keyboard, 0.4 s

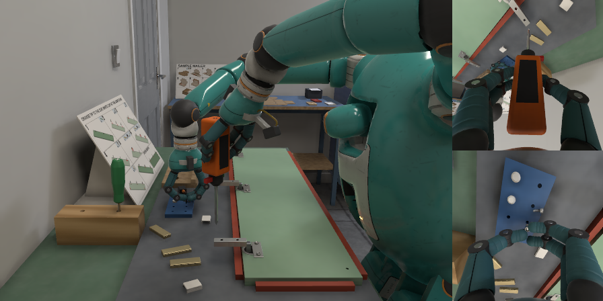R -100 412 961, 0 100 0, 93 0 37, 0, tips 0 -9 129, 12 9 130, -12 5 129. L -16 209 721, -41 84 36, -66 0 -75, 35, tips 0 26 145, 12 -26 146, -12 -26 146. Base. Camera 461, 0 27 96, 100 -1 0

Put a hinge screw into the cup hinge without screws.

R> r1 L> x15
